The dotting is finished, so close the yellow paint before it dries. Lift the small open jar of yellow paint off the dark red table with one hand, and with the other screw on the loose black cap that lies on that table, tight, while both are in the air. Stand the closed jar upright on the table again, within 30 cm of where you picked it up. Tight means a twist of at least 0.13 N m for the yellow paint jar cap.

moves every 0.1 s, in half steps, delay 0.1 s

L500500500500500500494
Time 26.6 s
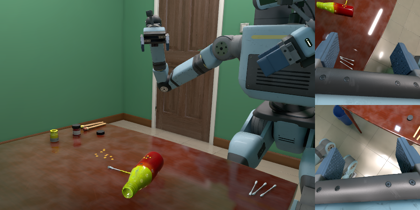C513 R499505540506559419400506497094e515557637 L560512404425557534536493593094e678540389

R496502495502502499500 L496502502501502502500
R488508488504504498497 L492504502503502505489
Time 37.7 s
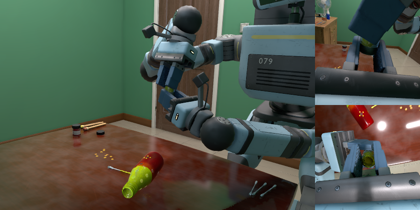C513 R507528423471591471429500570023e497527525 L507534428439466572576500565026e626566434

hold
L500500500500500500495
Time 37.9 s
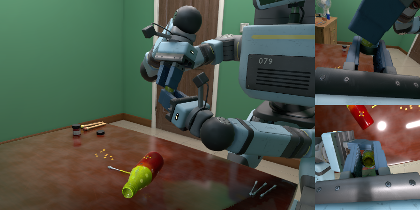C513 R507528423471591471429500570023e497527525 L507534428439466572576500565026e626566434

hold
hold
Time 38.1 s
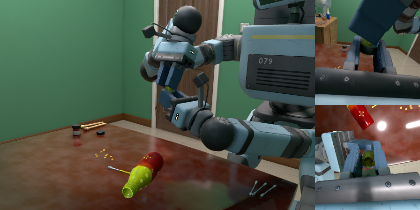C513 R507528423471591471429500570023e497527525 L507534428439466572576500565026e626566434

hold
R500500500500500500519
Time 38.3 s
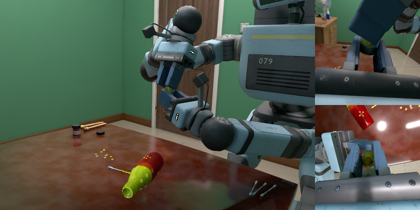C513 R507528423471591471429500570023e497527525 L507534428439466572576500565026e626566434

hold
hold
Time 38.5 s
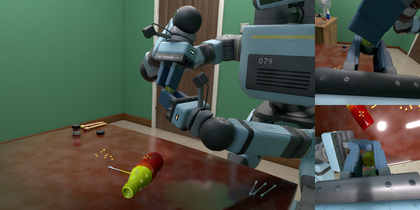C513 R507528423471591471429500570041e497527525 L507534428439466572576500565026e626566434

hold
R500494500500498500505
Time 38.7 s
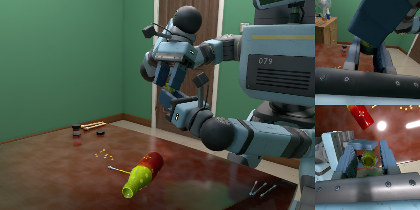C513 R507528423471591471429500570042e497527525 L507534428439466572576500565026e626566434

R501486502
R500472504503496501504
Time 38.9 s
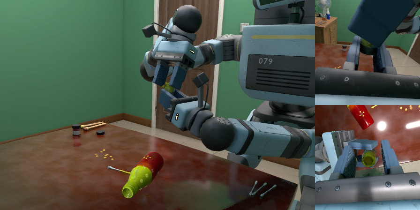C513 R507527423472591471428500570047e496526525 L507534428439466572576500565026e626566434

R499458507505492502500e488454503
R492454517507486501500e482446513
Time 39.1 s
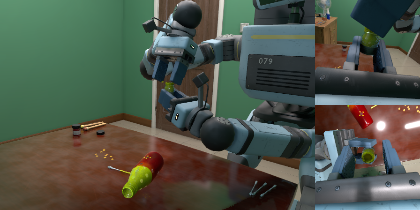C513 R507523424472592472426498568051e495521525 L507534428439466572576500565026e626566434

R480460529510480502500e479456525
R469482538512474501503e476470538
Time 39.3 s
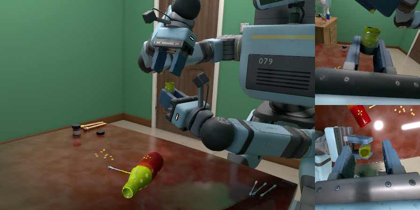C513 R505518427473592473421495562051e493516527 L507534428439466572576500565026e626566434

R457504546513470500500e474484548 L500500500
R453524551514468502500e475504556
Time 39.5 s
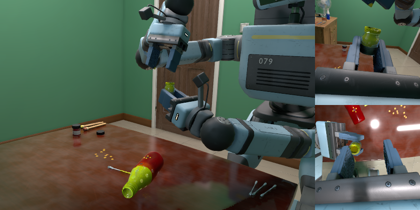C513 R500518432476594475415492552054e490515533 L507534428439466572576500565026e626566434

R453536551514468502500
R454544548513468500500
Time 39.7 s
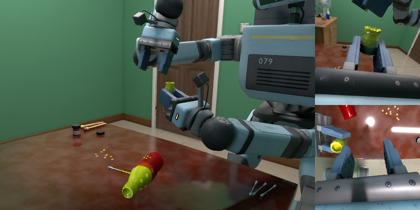C513 R495522437478595477409488540054e487516539 L507534428439466572576500565026e626566434

R454548548513468500500
R454546548513466500504
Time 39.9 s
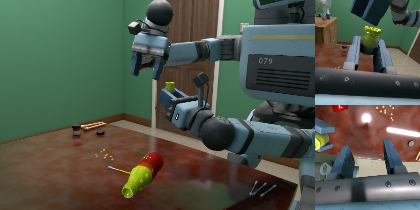C513 R489527443480596479405486528054e485518545 L507534428439466572576500565026e626566434

R455546550513466500500
R455548550513466500504
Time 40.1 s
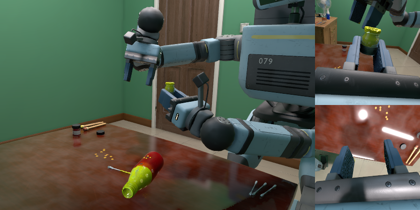C513 R484532448483597482402485514058e484519551 L507534428439466572576500565026e626566434

R454548548511466499500
R454548548511466499500
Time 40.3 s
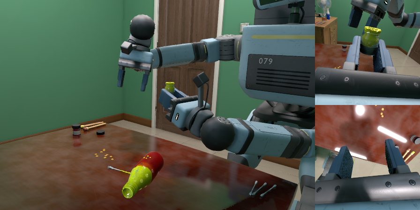C513 R479538453485598484401485500059e483521557 L507534428439466572576500565026e626566434

R452546549513466499500
R454544548512466497500
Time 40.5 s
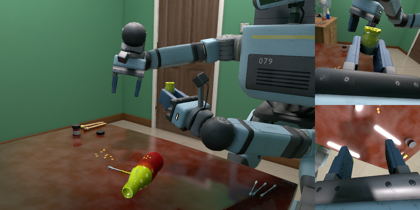C513 R474543459487598487402486487059e482522562 L507534428439466572576500565026e626566434

R455546550510466498500
R455548550510466498503
